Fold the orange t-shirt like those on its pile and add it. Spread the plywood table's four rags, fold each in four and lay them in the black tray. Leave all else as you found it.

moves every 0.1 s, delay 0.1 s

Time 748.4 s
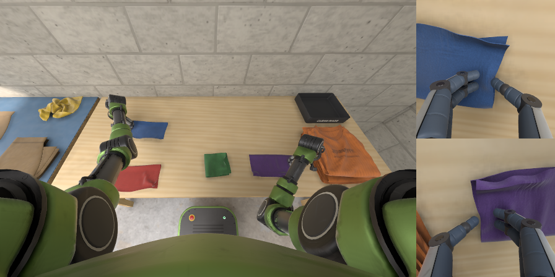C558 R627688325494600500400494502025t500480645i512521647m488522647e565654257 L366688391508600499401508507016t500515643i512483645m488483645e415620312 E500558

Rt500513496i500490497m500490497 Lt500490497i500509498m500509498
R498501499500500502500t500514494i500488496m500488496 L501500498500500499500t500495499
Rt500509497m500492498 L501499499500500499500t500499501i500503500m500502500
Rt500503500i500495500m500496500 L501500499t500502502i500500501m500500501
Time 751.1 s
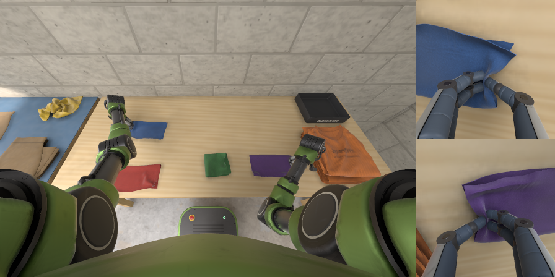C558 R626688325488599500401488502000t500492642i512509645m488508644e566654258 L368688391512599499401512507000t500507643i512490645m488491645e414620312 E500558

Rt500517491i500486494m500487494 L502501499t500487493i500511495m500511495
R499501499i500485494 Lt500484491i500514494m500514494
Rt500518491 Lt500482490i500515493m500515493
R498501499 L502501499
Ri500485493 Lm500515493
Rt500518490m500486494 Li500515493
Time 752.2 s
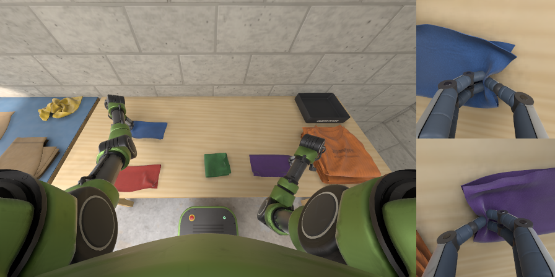C558 R625688325488599500401488502000t500493643i512509645m488508645e566654257 L368688391512599499401512507000t500507643i512491645m488492645e415620312 E500558

R495486499500500497500 L506486499500500504500m500515493
R493484499500500495500 L508484498500500505500
R492483498500500493500 L509483498501500506500
R490484499500500493500 L510484498501500507500
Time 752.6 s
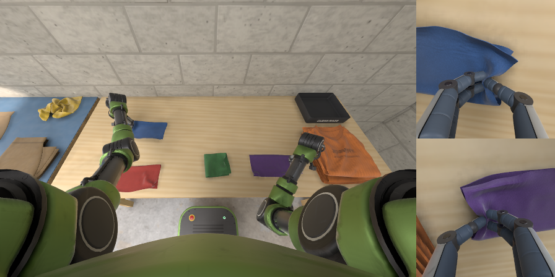C558 R624684324492600500400492502000t500493643i512509645m488508645e565654257 L370685390508600499401508507000t500506642i512492644m488493645e417623310 E500558

R489485499500500493500 L511485498501500507500
R490488500500500494500 L510487498500500507500
R492491499500500495500 L509490498500500505500
R495494499 L506493499
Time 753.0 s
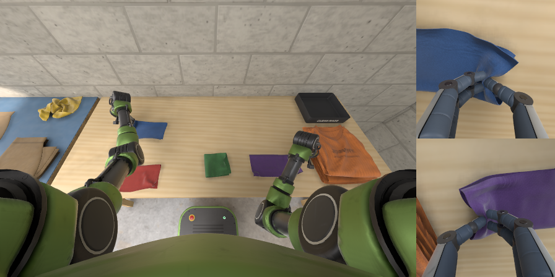C558 R621680325500600500400500502000t500493643i512509645m488508645e563655255 L373680390500600500400500507000t500506642i512492644m488493645e421627308 E500558

hold
hold
hold
hold
hold
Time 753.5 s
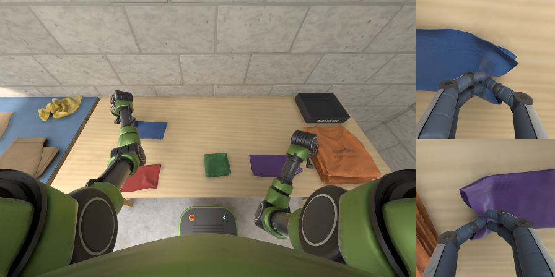C558 R620679324502600500400502502000t500493643i512509645m488508645e562655255 L374679390499600500400499507000t500506642i512492644m488493645e422627308 E500558

hold
R500501500
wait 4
R498496499500500498500 L504495498500500502500
R494493499500500496500 L507492498500500504500
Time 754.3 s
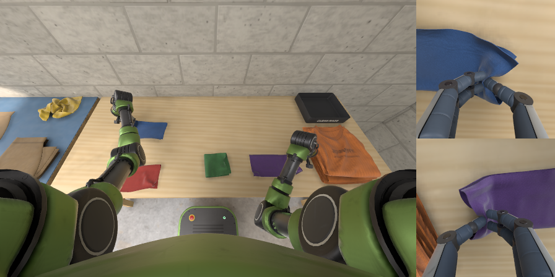C558 R620679325502600500400502502000t500493643i512509645m488508645e562655255 L374679390499600500400499507000t500506642i512492644m488493645e422627308 E500558

R488488499500500493500 L513488498501500507500
R483485499500500491500 L517485498501500509500
R480484499500500489500 L521483498501500511500
R477485499500500488500 L523484498501500512500
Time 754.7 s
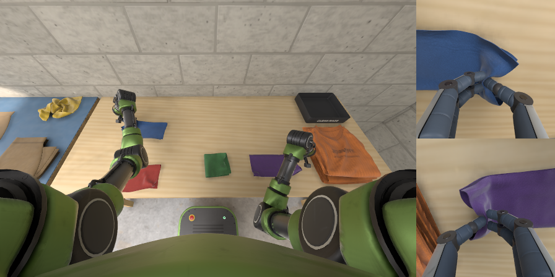C558 R617676325508600500400508502000t500493643i512509645m488508645e560655253 L377676390493600501400493507000t500506642i512492644m488493645e425630306 E500558

R476487499500500489500 L525486498501500512500
R474488499500500489500 L526488498500500511500
R474490499500500490500 L526490498500500510500
R473492499500500491500 L527491498500500510500
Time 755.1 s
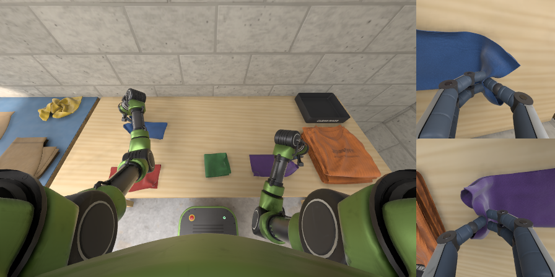C558 R610672325520598499402520502000t500493643i512509645m488508644e558656250 L384672390480598502402480507000t500506642i512492644m488493645e432633304 E500558

R473495499500500491500 L528494498501500509500
R472498499500500491500 L528497498501500509500
R472502499500500491500 L528501498501500509500
R473505499500500492500 L527505498500500509500
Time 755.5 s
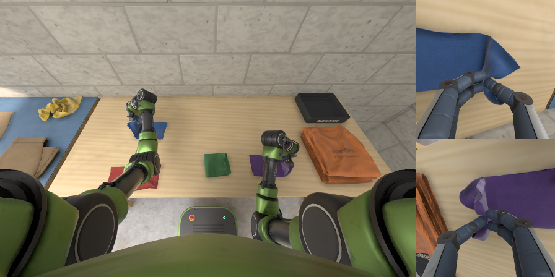C558 R601670325530595499405530502000t500493643i512509645m488508644e556656246 L392670389470595502405470506000t500506642i512492644m488493645e437636302 E500558

R474509499500500492500 L527508498500500508500
R475511499500500493500 L526510498500500508500
R475512499500500493500 L525512498500500508500
R475513499500500493500 L524513498501500507500
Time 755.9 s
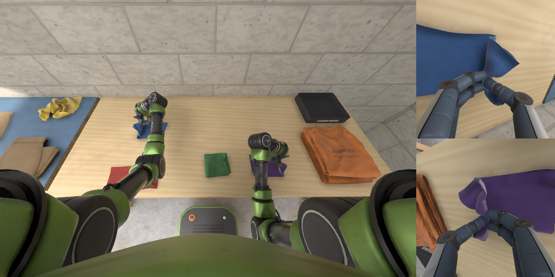C558 R593672325539592499408539502000t500493642i512509645m488508644e556656244 L400672389461592502408461506000t500506642i512492644m488493645e443637301 E500558

R476515499500500493500 L523515498501500507500
R477517499500500494500 L522516498501500506500
R479518500500500494500 L521517498500500506500
R481518499500500495500 L520518498500500505500
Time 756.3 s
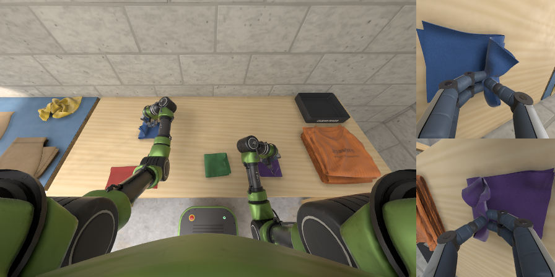C558 R586677325546589499411546501000t500493642i512509645m488508644e556656242 L407677389454589503411454506000t500506642i512492644m488493645e447638299 E500558

R484517499500500496500 L517517498500500504500
R488514499500500497500 L512513498501500504500
R492509499 L508508499
L504504499
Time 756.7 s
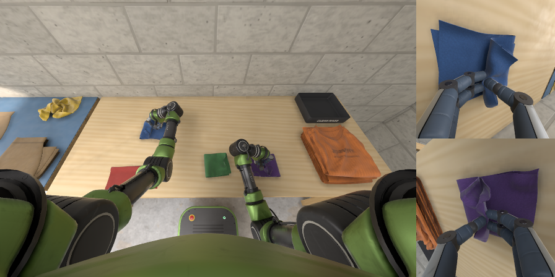C558 R580682325551586499414551501000t500493642i512509645m488508644e556656242 L413682388450586503414450506000t500506642i512492644m488493645e450638299 E500558

L501501499500500500500
hold
hold
hold
hold
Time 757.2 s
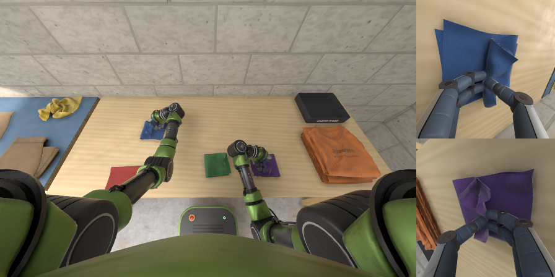C558 R579683325551586499414551501000t500493642i512509645m488508644e557656242 L414683388449586503414449506000t500506642i512492644m488493645e450638299 E500558

R498500499500500499500 L502499499500500502500
R495500499501500498500 L505499499500500504500
R491501499502500496500 L508500498501500507500
R488501499502500495500 L511500498501500510500
R486501499503500494500 L512500497501500512500
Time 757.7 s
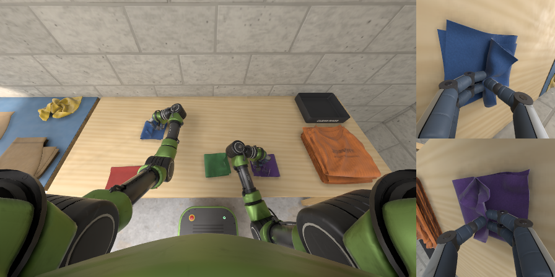C558 R578684325554584500416554502000t500493642i512509645m488508644e557656243 L415683388445583504417445506000t500506642i512492644m488493645e451638299 E500558

R485501500503500494500 L512500497501500513500
R484502499503500493500 L513500498501500515500
R484501499503500493500 L513500498501500516500
R486501499503500496500 L512500498501500512500
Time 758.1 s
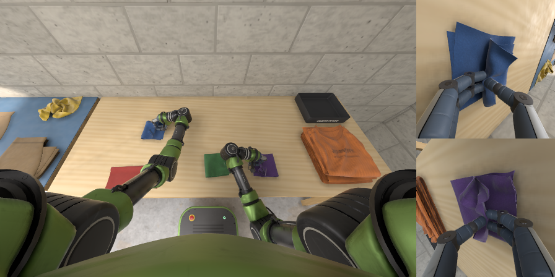C558 R573684325559580502420559503000t500493642i512509645m488508644e556656243 L418683388433574504426433505000t500506642i512492644m488493645e454637300 E500558

R489500500503500501500t500516492i500486494m500488495 L510500498i500514494
R492500499502500505500t500512494i500489496m500492496 L507500498500500500500t500488494i500510496m500510496
R494500499501500508500t500510495i500491496m500493497 L505500498500500495500t500499500i500501500m500501500
R496500499501500510500t500506498i500494498m500496499 L504500498499500490500t500508503i500495502m500495502
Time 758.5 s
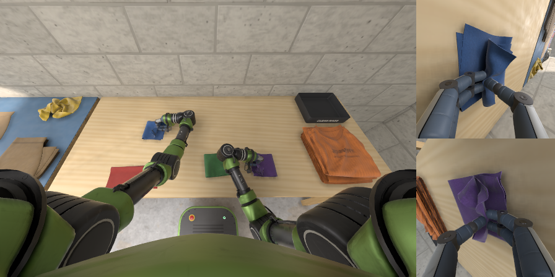C558 R569684325559581505419559505000t500493643i512509645m488508644e556656244 L421683387428569505431428505000t500506642i512492645m488492645e457636302 E500558

R496500499501499511500t500498501i500501500m500502501 L503500498499500486500t500511503i500492502m500492502
R496499499501499512500t500492503i500505502m500506502 L503500499499500482500t500511503i500492502m500492502
R495499499501499513500t500490502i500507501m500508501 L504500499499500480500t500507501m500494500
R495499499501499513500t500491502i500507501m500508501 L505500499499500478500t500503500i500497500m500497500
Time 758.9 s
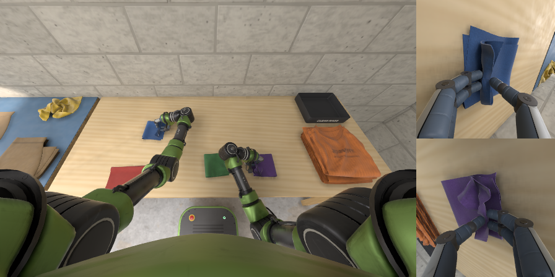C558 R568685325549587506413549505006t500488644i512511646m488511646e556656243 L423684387440580504421439505014t500516646i512485647m488485647e456637300 E500558

R495500499501499514500 L505500499499500477500t500502500i500498500m500498500
R494500499502499514500t500497500i500503500 L505499499499500477500m500498500
R494500499502499515500t500497500i500504500m500503500 L506500499499500477500t500503500i500497500m500497500
R493501499502498517500m500503500 L507500498499500477500m500497500
